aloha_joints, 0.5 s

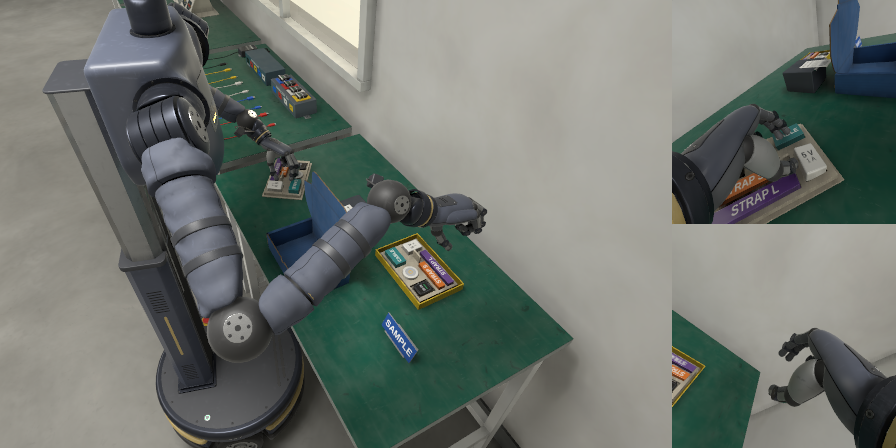R joints 18 57 -16 116 35 -53 18, 579 -331 1133, 41 -8 -91, 89 27 38, 48, tips 15 15 125, 23 78 125, 6 78 126, -10 40 66, -21 39 60. L joints -40 50 -4 99 126 -28 -76, 283 300 846, 4 -45 -89, -88 40 -24, 40, tips 15 -19 124, 24 -74 126, 7 -74 126, -10 -40 66, -22 -39 60. Torso joints 859. Base. Camera 205 -879 1753, 15 70 -69, 98 -21 1
[-0.690, 0.880, -0.072, 1.732, 2.191, -0.494, -1.320, 0.41, 0.015, -0.019, 0.124, 0.024, -0.074, 0.126, 0.007, -0.074, 0.126, -0.010, -0.040, 0.066, -0.022, -0.039, 0.060, 0.314, 0.997, -0.279, 2.022, 0.620, -0.923, 0.322, 0.50, 0.015, 0.015, 0.125, 0.023, 0.078, 0.125, 0.006, 0.078, 0.126, -0.010, 0.040, 0.066, -0.021, 0.039, 0.060, 0.859, 0.000, 0.000, 0.000]

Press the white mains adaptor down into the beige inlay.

[-0.693, 0.878, -0.083, 1.745, 2.179, -0.477, -1.312, 0.41, 0.015, -0.019, 0.124, 0.023, -0.074, 0.126, 0.007, -0.074, 0.126, -0.010, -0.040, 0.066, -0.021, -0.039, 0.060, 0.314, 0.996, -0.279, 2.021, 0.620, -0.923, 0.321, 0.51, 0.015, 0.014, 0.124, 0.023, 0.078, 0.125, 0.006, 0.078, 0.126, -0.010, 0.040, 0.066, -0.021, 0.039, 0.060, 0.859, 0.000, 0.000, 0.000]
